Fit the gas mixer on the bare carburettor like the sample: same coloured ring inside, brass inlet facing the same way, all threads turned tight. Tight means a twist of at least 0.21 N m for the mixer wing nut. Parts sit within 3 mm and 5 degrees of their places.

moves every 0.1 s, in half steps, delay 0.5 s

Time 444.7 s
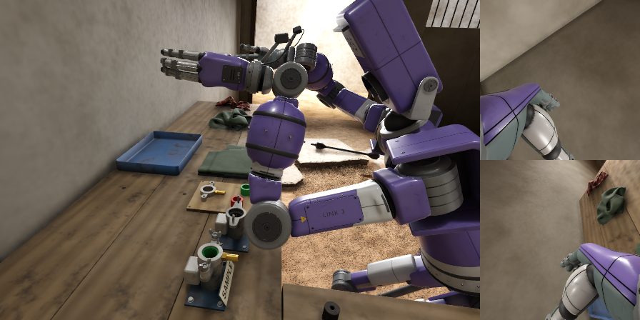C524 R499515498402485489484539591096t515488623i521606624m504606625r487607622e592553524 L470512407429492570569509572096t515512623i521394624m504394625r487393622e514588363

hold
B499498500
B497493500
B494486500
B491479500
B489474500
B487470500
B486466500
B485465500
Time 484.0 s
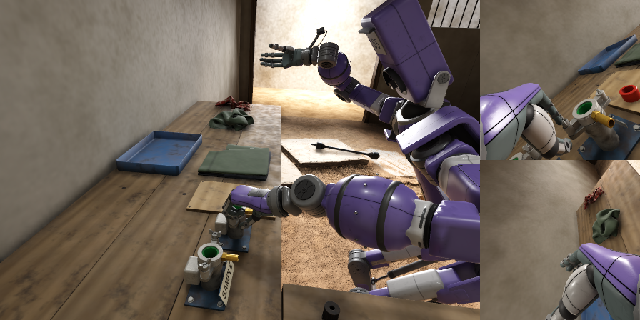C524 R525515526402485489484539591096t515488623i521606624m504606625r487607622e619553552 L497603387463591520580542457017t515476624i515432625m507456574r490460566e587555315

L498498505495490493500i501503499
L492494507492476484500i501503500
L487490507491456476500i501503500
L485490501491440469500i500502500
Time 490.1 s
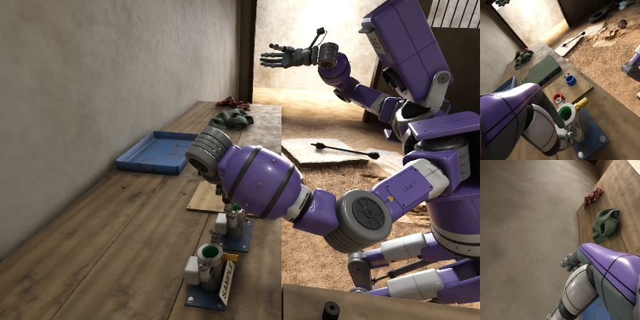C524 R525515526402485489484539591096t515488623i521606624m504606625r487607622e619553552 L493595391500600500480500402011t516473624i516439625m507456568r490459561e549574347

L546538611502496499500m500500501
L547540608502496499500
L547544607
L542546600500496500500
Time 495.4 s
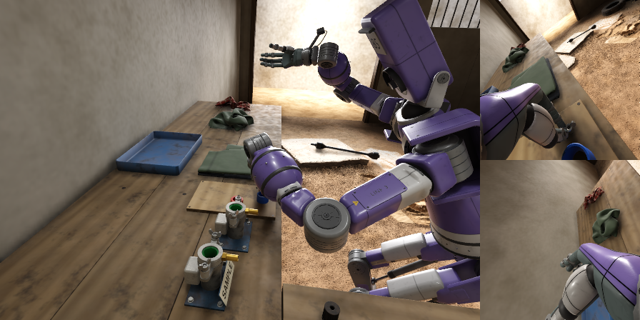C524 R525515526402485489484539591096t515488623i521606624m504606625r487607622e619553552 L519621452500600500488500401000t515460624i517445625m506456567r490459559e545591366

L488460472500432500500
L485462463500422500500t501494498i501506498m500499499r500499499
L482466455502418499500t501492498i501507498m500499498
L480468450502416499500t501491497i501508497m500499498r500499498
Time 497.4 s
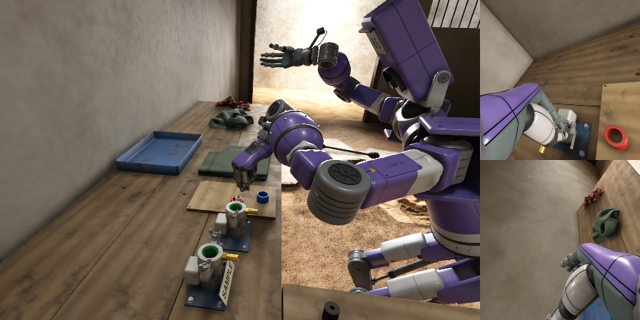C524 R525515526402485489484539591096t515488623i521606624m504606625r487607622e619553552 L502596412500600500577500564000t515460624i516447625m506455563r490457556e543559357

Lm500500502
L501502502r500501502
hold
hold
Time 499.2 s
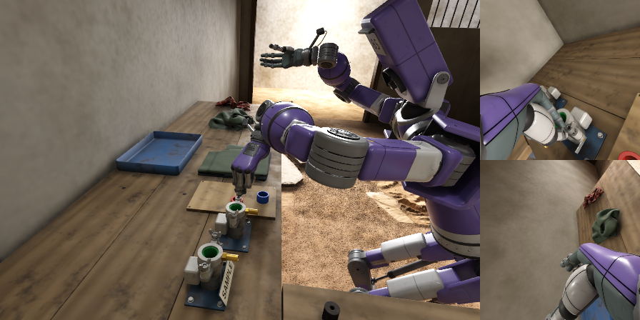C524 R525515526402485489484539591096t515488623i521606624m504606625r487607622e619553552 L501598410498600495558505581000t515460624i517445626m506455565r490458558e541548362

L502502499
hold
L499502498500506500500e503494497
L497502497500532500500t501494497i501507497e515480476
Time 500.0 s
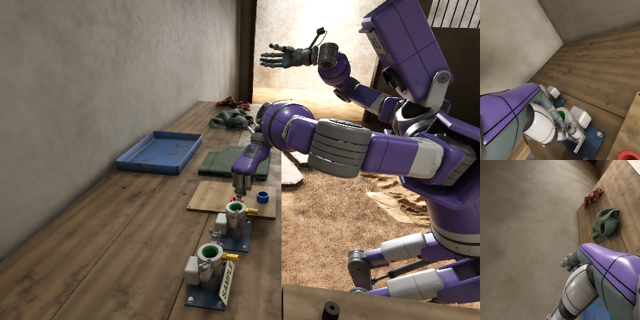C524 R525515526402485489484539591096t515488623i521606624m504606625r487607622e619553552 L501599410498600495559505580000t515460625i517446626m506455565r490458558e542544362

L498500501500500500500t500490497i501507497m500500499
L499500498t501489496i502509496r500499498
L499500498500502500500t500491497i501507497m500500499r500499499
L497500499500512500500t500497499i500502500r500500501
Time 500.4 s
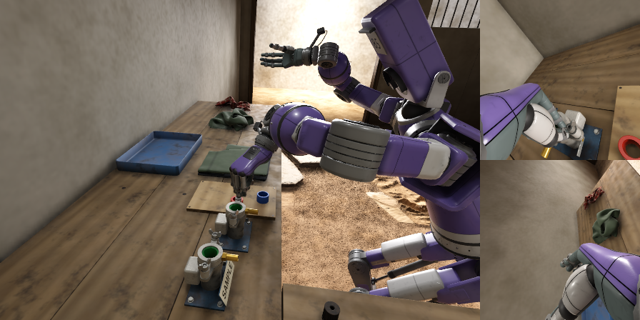C524 R525515526402485489484539591096t515488623i521606624m504606625r487607622e619553552 L501599409497600496579505561000t516461624i517446625m506455565r490458558e546543355

L497500497500522500500t500501500i500499501m500500501e510498481
L497500497500526500500t500501500i500498500
L497502497500528500500t500501500i500498500
L497502497500530500500t499501500i499497500
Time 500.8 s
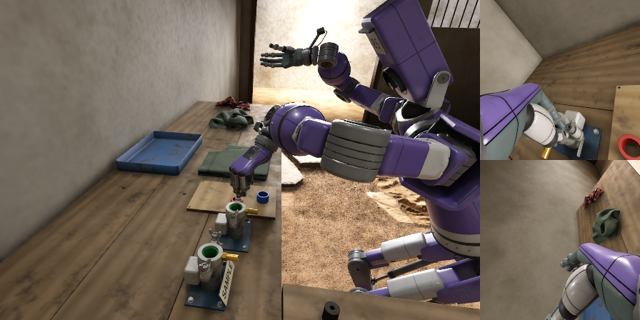C524 R525515526402485489484539591096t515488623i521606624m504606625r487607622e619553552 L501599409497600496580505560000t516460624i517447625m506455564r490457556e546543355

L497502499499526504500t500505499i499494500m500500501r500501501
L501508504492516520500t499511499i499489500m500500502r500502504
L508518510486506539500t499514499i499488500m500502505r500501505
L509520514485502548500t499509500r500501505e481506530
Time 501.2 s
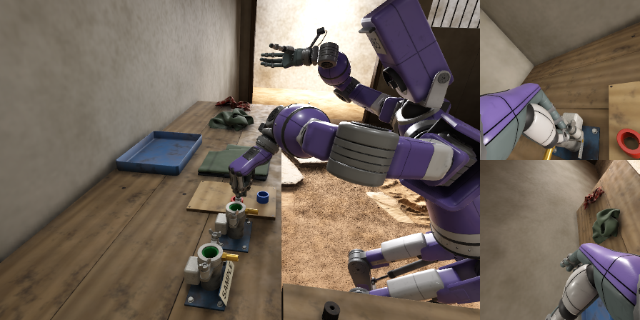C524 R525515526402485489484539591096t515488623i521606624m504606625r487607622e619553552 L500599409496600496589505545000t516464625i517445625m506455565r490458558e548543350

L509520514487500547500t500502500m500500503r500501504
L506512511492500531500m500500502
Lm500500502r500500502
L500500500m500500502
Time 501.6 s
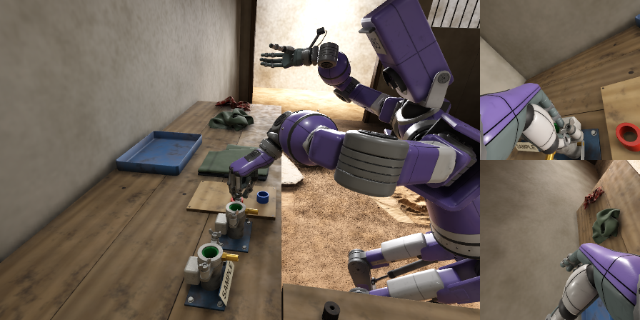C524 R525515526402485489484539591096t515488623i521606624m504606625r487607622e619553552 L500601409482598492592520533014t515474624i516435625m506456568r490459561e549545348

Lm500500502
L499500503m500500502
L499500515
L501498527
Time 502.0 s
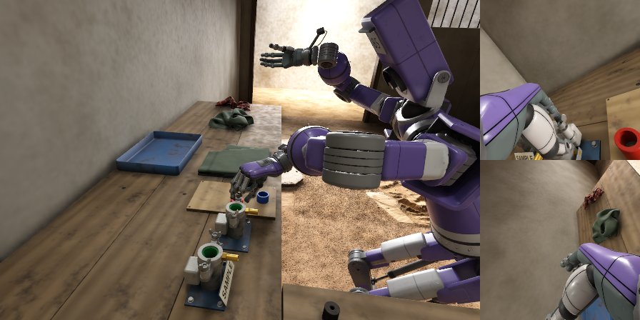C524 R525515526402485489484539591096t515488623i521606624m504606625r487607622e619553552 L500603411460590485585543530017t515476624i515431625m506457572r490460565e545547354

L508498529502502499500
L517500524
L524500515500500500500
L531500508e496494512
L530500496i501505499e502492499
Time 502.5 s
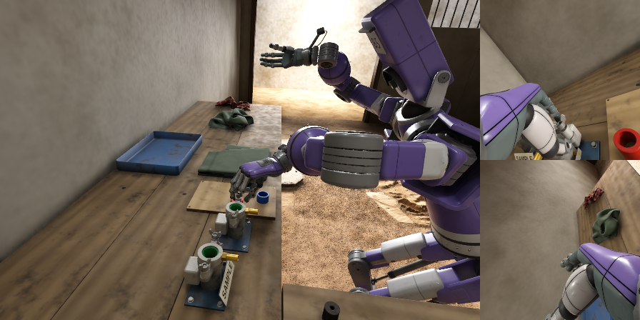C524 R525515526402485489484539591096t515488623i521606624m504606625r487607622e619553552 L500603413460591486585542530017t515476624i515431625m506457574r490460566e544546357

L527500482
L517500471i500506499
L506500468
L491500469i499502500
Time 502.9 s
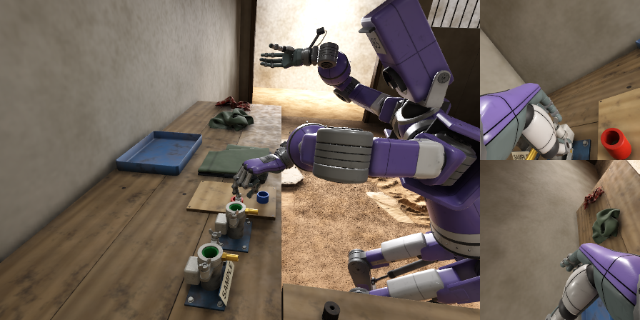C524 R525515526402485489484539591096t515488623i521606624m504606625r487607622e619553552 L504603417460591486585542530019t515476624i515427626m506457574r490460566e543546360

L480500475
L471502485i499498501
L468502494
L469504507i499495501
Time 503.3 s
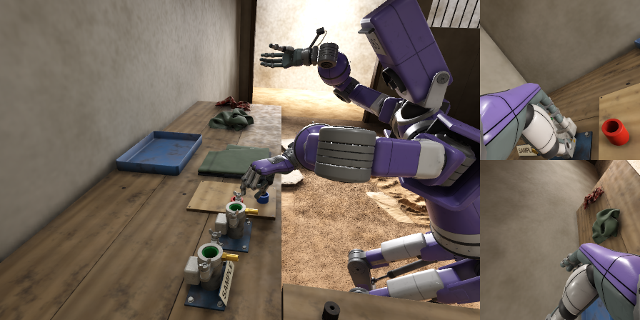C524 R525515526402485489484539591096t515488623i521606624m504606625r487607622e619553552 L508603414460591486586542530016t515476624i516433625m506457574r490460566e545546356

L473502518i499495500e491492522
L485500529i499495500
L497500533i499496500
L511500530
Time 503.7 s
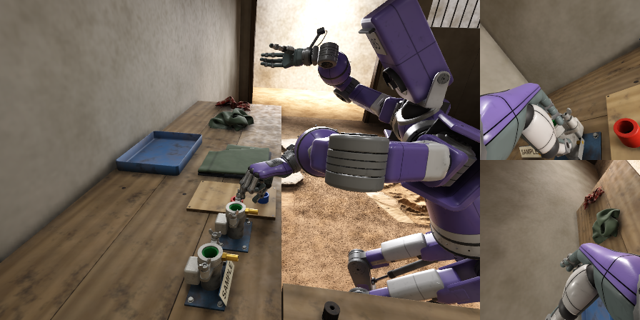C524 R525515526402485489484539591096t515488623i521606624m504606625r487607622e619553552 L505602410460591486585542530015t515476624i516436625m506457574r490460566e546547352

L520500525
L528500513i501503500
L530498502i501505500
L528498488i501506500
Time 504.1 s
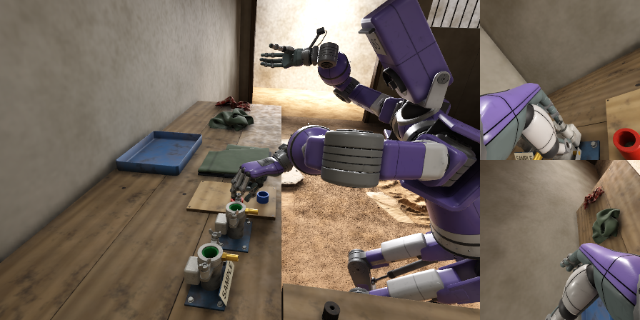C524 R525515526402485489484539591096t515488623i521606624m504606625r487607622e619553552 L500603413460591486585542530018t515476624i514430625m506457574r490460566e544546357

L524500477i501507499
L512500468i500508499
L501500466i499505499e515494471
L487502469e515498469
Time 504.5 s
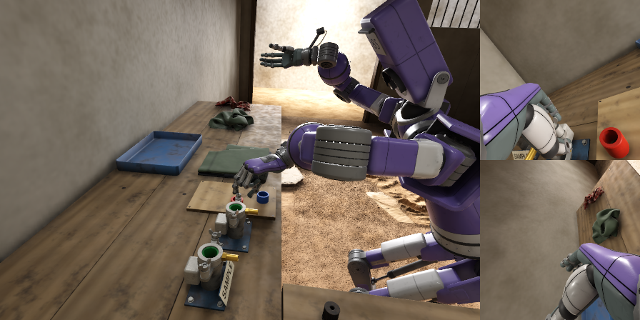C524 R525515526402485489484539591096t515488623i521606624m504606625r487607622e619553552 L505603417460591486585542530020t515476624i514425626m506457574r490460566e543546360

L477502476e512500479
L469502490i499497500e505500490
L468502501i499496500
L471502515i499494501
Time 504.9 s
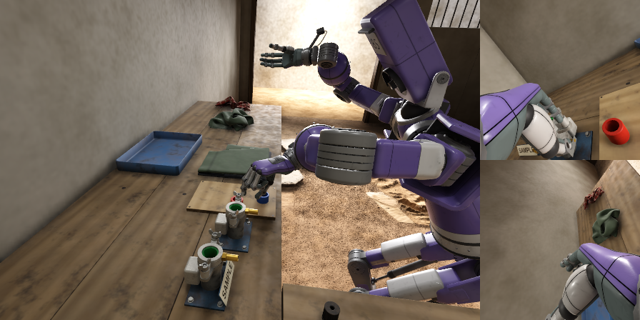C524 R525515526402485489484539591096t515488623i521606624m504606625r487607622e619553552 L508603413460591486586542530016t515476624i516434625m506457574r490460566e545546355

L476500523i499494501
L490500531i499495501
L503500533
L516500528
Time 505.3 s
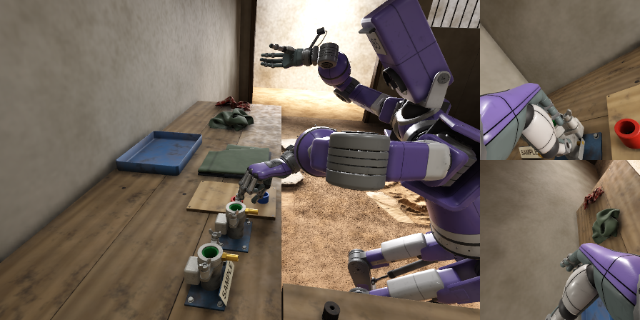C524 R525515526402485489484539591096t515488623i521606624m504606625r487607622e619553552 L504603409460591486585542530014t515476624i515436624m506457574r490460566e546546352

L524498519
L529498509i501503500
L530500496i501505499
L526500484i501506499e506496487
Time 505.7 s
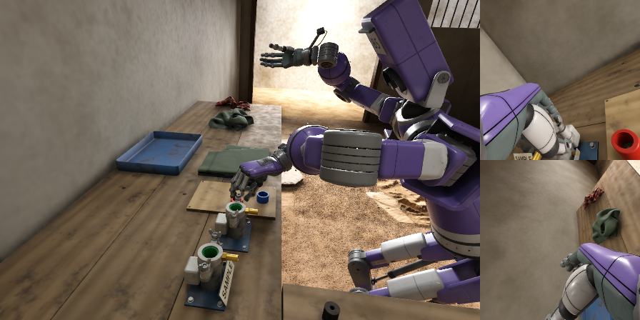C524 R525515526402485489484539591096t515488623i521606624m504606625r487607622e619553552 L501603414460591486585542530018t515476624i514428626m506457574r490460566e544546358

L520500474i501507499e510496475
L508500468i500506499e513500472
L494502466i499504499e515502469
L482502473
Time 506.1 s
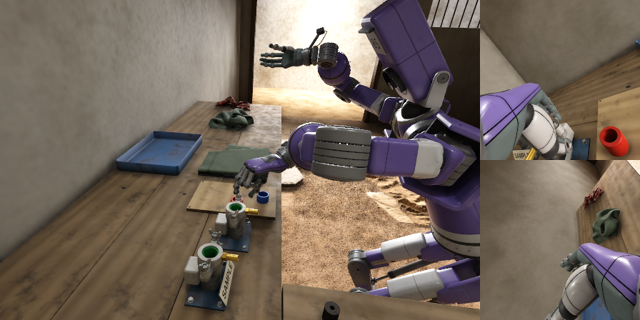C524 R525515526402485489484539591096t515488623i521606624m504606625r487607622e619553552 L505603417460591486585542530020t515476624i514425626m506457574r490460566e543546360

L474500480
L470500494i499496501
L469500507i499494501
L473502520i499493501
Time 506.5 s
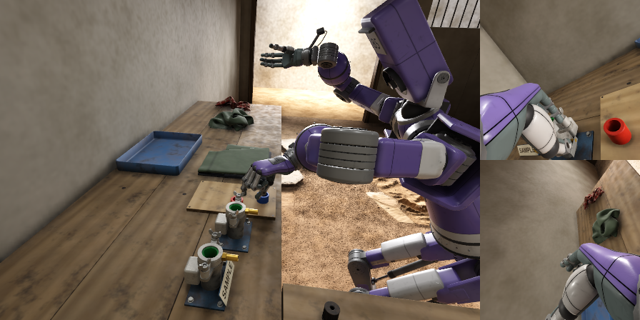C524 R525515526402485489484539591096t515488623i521606624m504606625r487607622e619553552 L508603412460591486586542530016t515476624i516434625m506457574r490460566e545546354

L482500528i499494501
L496500531
L509500531i500498501
L521500522i500501500e492490524
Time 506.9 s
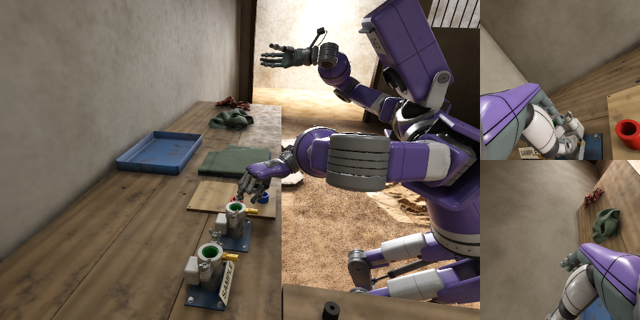C524 R525515526402485489484539591096t515488623i521606624m504606625r487607622e619553552 L503603409460591486586542530015t515476624i515436624m506457574r490460566e546546353

L528500513e495490517
L530500502i501505500
L528500490i501506499
L522500477i501507499
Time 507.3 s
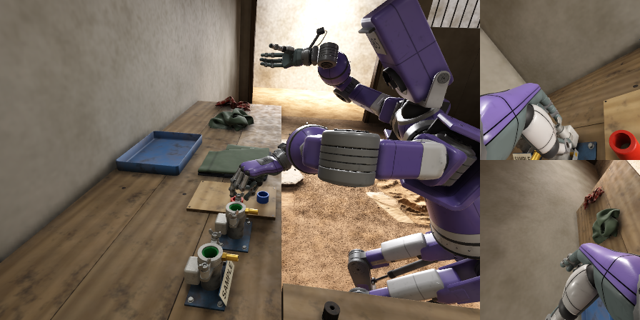C524 R525515526402485489484539591096t515488623i521606624m504606625r487607622e619553552 L501603415460591486585542530019t515476624i514427626m506457574r490460566e543546358

L514500467i500508499
L501500466i500506499
L489500468i499503499
L477500476i499499500
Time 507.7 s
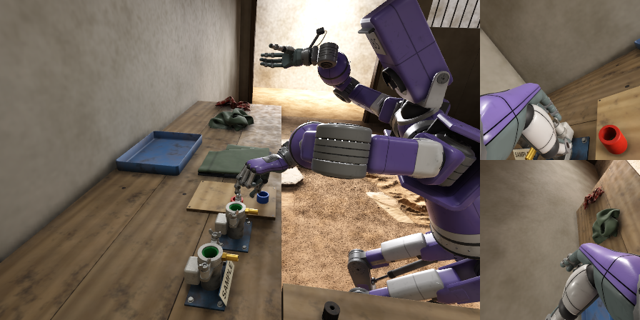C524 R525515526402485489484539591096t515488623i521606624m504606625r487607622e619553552 L506603417460591486586542530020t515476624i515425626m506457574r490460566e543545360

L470500487
L468502499i499495501
L470502511i498493501e494494513
L478500523i499492501
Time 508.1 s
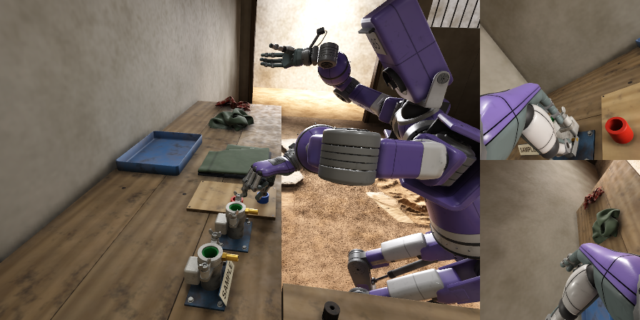C524 R525515526402485489484539591096t515488623i521606624m504606625r487607622e619553552 L508603412460591486586542530015t515476624i516435625m506457574r490460566e546546353

L489498529i499494501
L497500522i499496501
hold
hold
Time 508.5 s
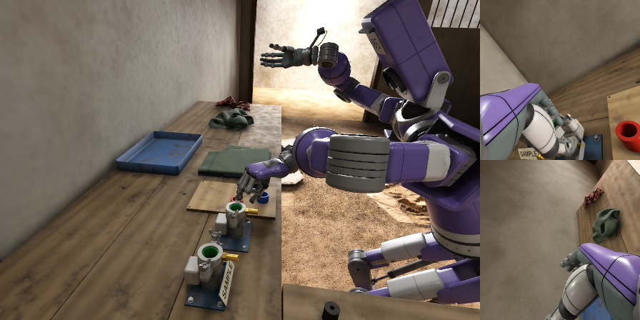C524 R525515526402485489484539591096t515488623i521606624m504606625r487607622e619553552 L503603410460591486586542530015t515476624i515436625m506457574r490460566e546546353

Li501503499
L498500501501498497500
L493496498504486488500i501504499
L488492496509470478500
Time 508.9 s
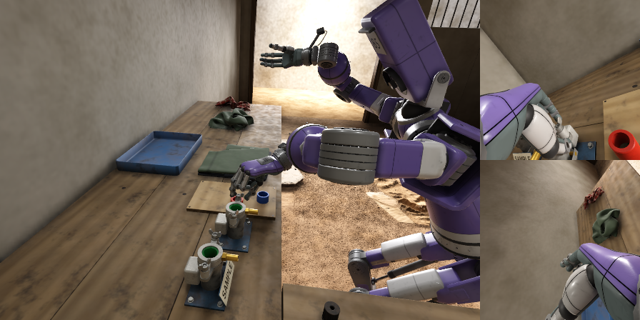C524 R525515526402485489484539591096t515488623i521606624m504606625r487607622e619553552 L501603414460591486585542530019t515476624i514427626m506457574r490460566e544546357

L486488490515450471500i501503500e492490524
L488486485520434467500i500501500e490490531
L498484484525426470500e494476532
L507488485525428476500e499466528
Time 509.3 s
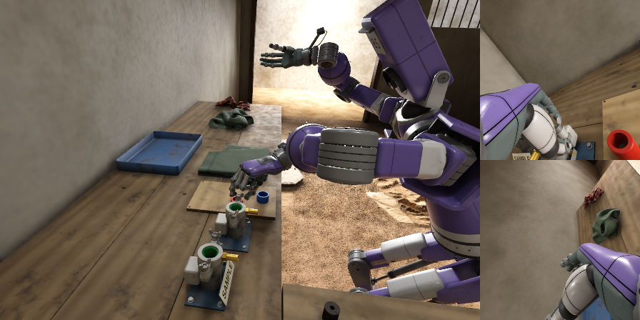C524 R525515526402485489484539591096t515488623i521606624m504606625r487607622e619553552 L500603414462591486586540532019t515476624i514428625m506457574r490460566e544546357

L509490488520442484500e500476519
L509494495514462491500e499494509
L506498498507482495500e501496502
hold
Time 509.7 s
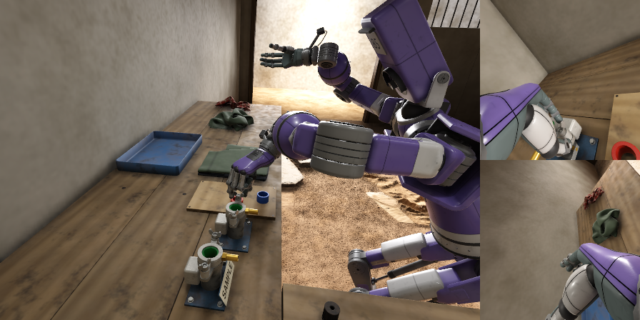C524 R525515526402485489484539591096t515488623i521606624m504606625r487607622e619553552 L499601412488599489572517567017t515476624i515431625m506457574r490460566e542543363

hold
L500500500
Lt500498500i500502500
Lt500496500i500504500
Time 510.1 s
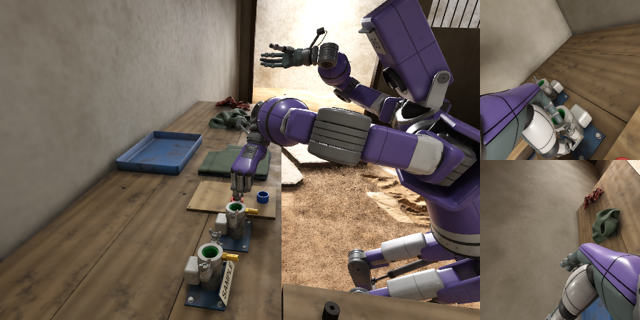C524 R525515526402485489484539591096t515488623i521606624m504606625r487607622e619553552 L501599410500600500543500590017t515476624i515431625m506457574r490460566e542540365

L500502500i500504500
Lt500497500i500505500
L500504500t499497500i500505500
Lt499497500i500505500
L500504500t500497500i501505500
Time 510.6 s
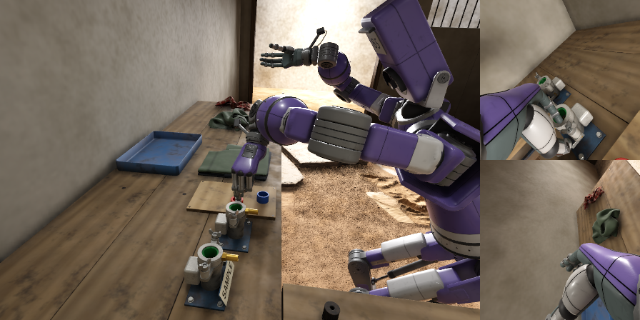C524 R525515526402485489484539591096t515488623i521606624m504606625r487607622e619553552 L501599410500600500543500590015t515474624i515432625m506457574r490460566e542540366

L499502498500510500500t500497500i500505500
L499500498500522500500t500497500i500505500
L499498496500528500500t500497500i500505500
L499500498500530500500t500496500i501505500
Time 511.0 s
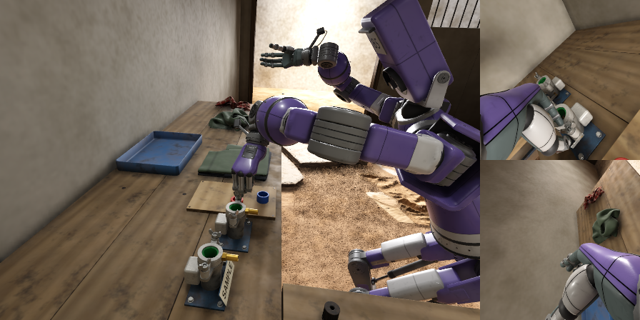C524 R525515526402485489484539591096t515488623i521606624m504606625r487607622e619553552 L501599410500600500543500590008t515470624i515438625m506457574r490460566e542540366

L497500499500536500500t500496500i501505499
L497500497500544500500t500496501i500503500
L494500496500562500500t500494498i501507497
L494502494500578500500t502479491i504521490m500500498r500500497e533510431
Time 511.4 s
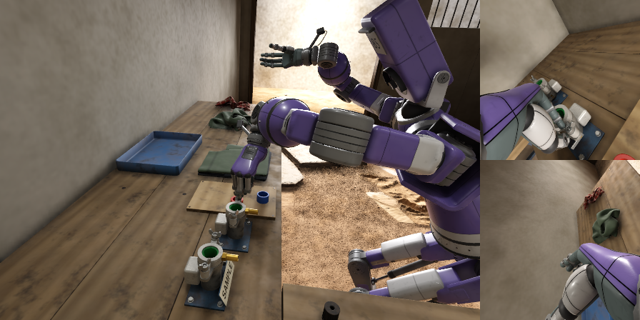C524 R525515526402485489484539591096t515488623i521606624m504606625r487607622e619553552 L501600410500600500554500584001t515467624i516444626m506457574r490460566e543540363

L492502494502588499500t504467482i507532481m500500497e541512424
L493500498502590499500t504465481i507533479m500500497r500500497e541526426
L492500501503588501500i508534478m500500497r500500497
L492500501503592501500t504467483i508533479m500500497r500500497
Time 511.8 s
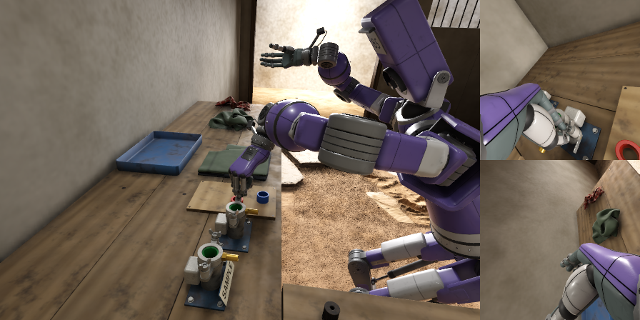C524 R525515526402485489484539591096t515488623i521606624m504606625r487607622e619553552 L500599409501600500579500562000t515465625i516447626m506457574r490460566e546541355

L492500501500590500500t502474488i505527485m500500497r500500497
L492500503500590500500t501482493i504519491m500500497r500500497
L493500505500592500500t499484494i503516493m500500497
L491500505503590501500t499479491i504520490m500500497r500499497
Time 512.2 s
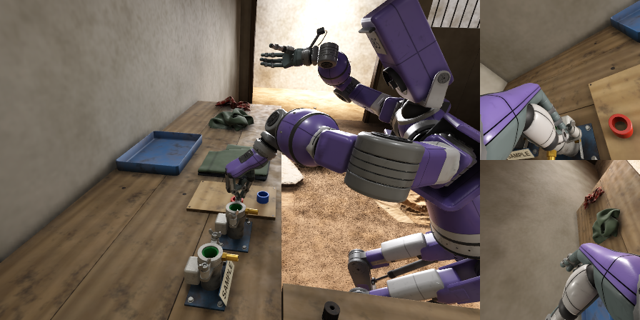C524 R525515526402485489484539591096t515488623i521606624m504606625r487607622e619553552 L499600409501600500600499502000t516462623i517450625m506457570r490460562e555546340

L492500507503580501500t498474488i505523487m500500497
L494500508500570500500t498470486i506526485m500499498
L496500508500552500500t498466483i506529482r500498499
L496500506500532500500t497463480i507532479m500499499
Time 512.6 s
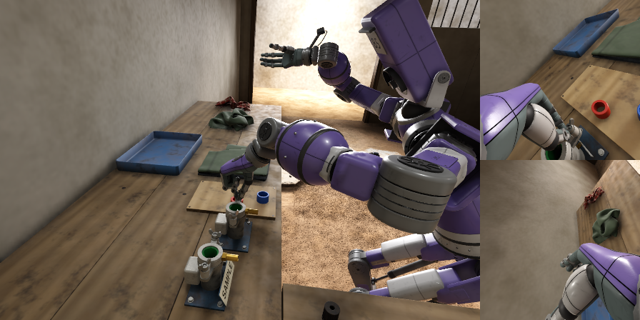C524 R525515526402485489484539591096t515488623i521606624m504606625r487607622e619553552 L497600409501600500580499440000t519464624i517450625m506457566r490460558e560551333

L498500505500516500500t497461478i507533477m500499499
hold
Lt495462479
hold
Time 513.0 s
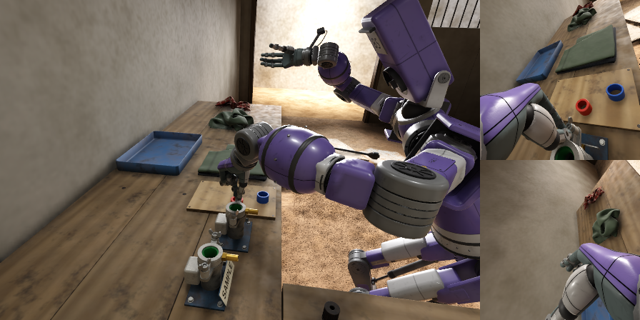C524 R525515526402485489484539591096t515488623i521606624m504606625r487607622e619553552 L496600410500600500543500410000t521464624i517452624m506456564r490458556e557553335

Lt495471486i505525484
Lt498490497i502509496
L499498504t500501500i500499500
Li499498500
L501496504t498500499i499498500
Lt499500499i500497500
L501496502t498503499i499492500m500500502r500501502
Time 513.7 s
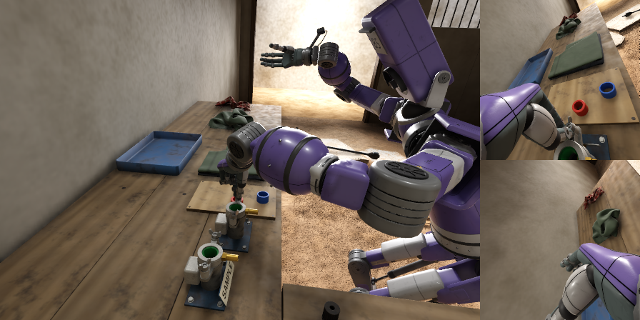C524 R525515526402485489484539591096t515488623i521606624m504606625r487607622e619553552 L496600410500600501537501407000t523464624i517453624m506455563r490457556e556553336

L501488502498500501500t494509500i498485501r500501505
L504476505497498503500t491510500i498486501m500501507r500503506
L512450517494492513500t493505500i499490501m500503506r500502506e508474497
L523428530491486522500t496499500m500501506r500501505e511462496
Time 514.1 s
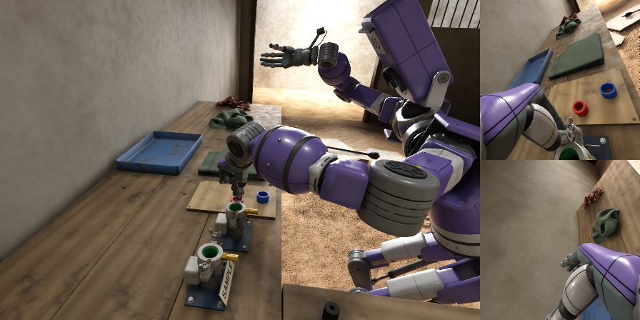C524 R525515526402485489484539591096t515488623i521606624m504606625r487607622e619553552 L496599410500600501537501407000t524468624i517451624m506455563r490457556e556553336

L533416544487482528500t499497501m500500505e503460508
L537418550483480529500r500500502e490466520
L534432547485480529500e481478530
L527446539487482524500t500499500
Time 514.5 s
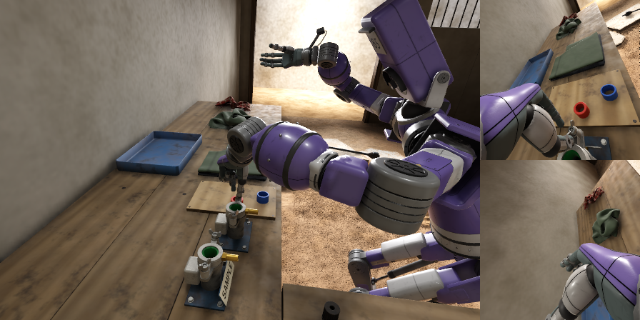C524 R525515526402485489484539591096t515488623i521606624m504606625r487607622e619553552 L496595411498600499538500408016t517477624i516436625m507456568r490459561e557551336

L515470524491488516500
L509482514493494511500
Le493504509
Li500499501
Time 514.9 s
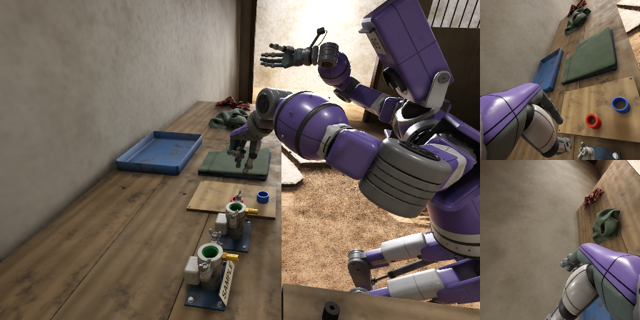C524 R525515526402485489484539591096t515488623i521606624m504606625r487607622e619553552 L502578420479597487550500413014t515474625i515433625m507457574r490460565e556544339

L498502501500500500500
hold
L500500500
hold
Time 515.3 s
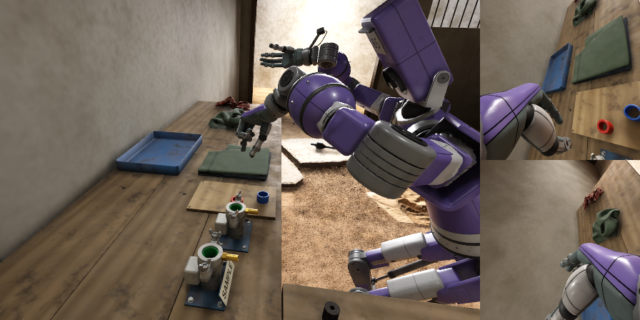C524 R525515526402485489484539591096t515488623i521606624m504606625r487607622e619553552 L505572424469593479556500417014t515474625i515433625m507457574r490460566e553541343

hold
hold
L501502497
hold
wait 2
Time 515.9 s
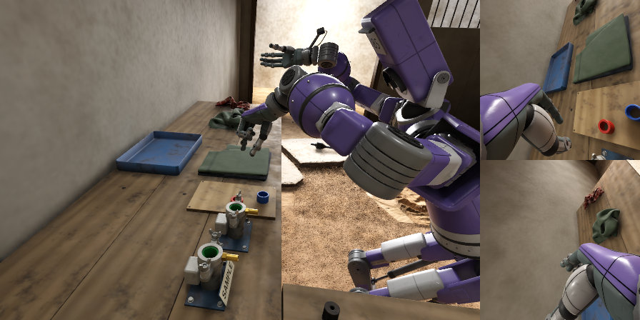C524 R525515526402485489484539591096t515488623i521606624m504606625r487607622e619553552 L505572424469593479556500417014t515474625i516432626m507457574r490460566e553542343

hold
hold
hold
hold
hold
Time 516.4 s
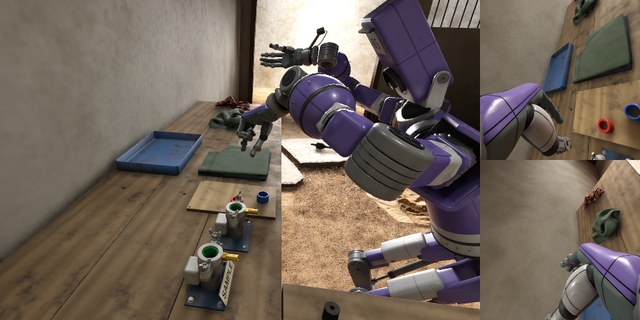C524 R525515526402485489484539591096t515488623i521606624m504606625r487607622e619553552 L505572424469593479556500417014t515474625i516432626m507457574r490460566e553542343

hold
hold
hold
hold
